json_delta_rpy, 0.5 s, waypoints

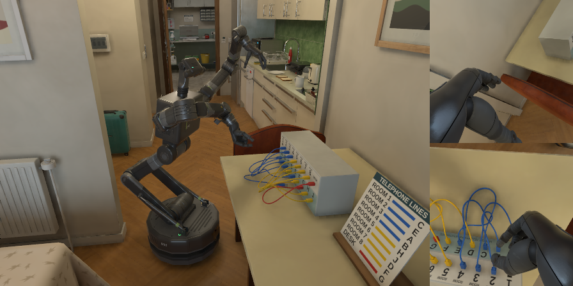R 523 -142 960, 97 -10 -21, -21 4 -98, 5, tips 15 32 125, 16 60 126, 7 43 74, -10 40 66, -22 39 60. L 400 300 1265, 0 0 -100, -100 0 0, 96, tips 15 12 123, 21 -106 124, 4 -106 125, -13 -107 122, -28 -104 102. Base. Camera 905 -1456 1557, -37 84 -40, 92 40 -2

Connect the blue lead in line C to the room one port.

{"right": {"position": {"x": -3.5, "y": -39.9, "z": -23.9}, "rotation": {"roll": 20.3, "pitch": 22.2, "yaw": -11.5}, "grip": 0.00, "thumb": {"thumb_x": 1.3, "thumb_y": 8.9, "thumb_z": -2.3}, "index": {"index_x": 1.5, "index_y": -9.2, "index_z": -2.3}, "middle": {"middle_x": -1.0, "middle_y": 0.0, "middle_z": -0.1}, "ring": {"ring_x": 0.0, "ring_y": 0.0, "ring_z": -1.1}, "little": {"little_x": 1.0, "little_y": 0.0, "little_z": 0.0}}, "left": {"position": {"x": -0.1, "y": -0.8, "z": 0.3}}}
